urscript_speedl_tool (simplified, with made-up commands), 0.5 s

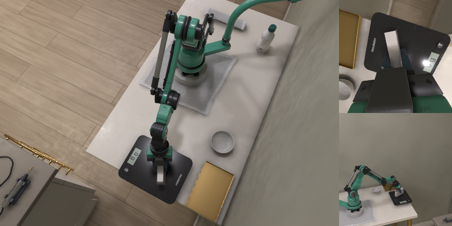R -33 797 138, -1 91 -41, -100 -1 1, 21. Camera 864, 0 92 38, 100 0 0

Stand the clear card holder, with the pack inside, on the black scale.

speedl(in_tool([-0.005, 0.001, 0.012, 0.02, 0.00, 0.01]), a=5)
rq_move(81)
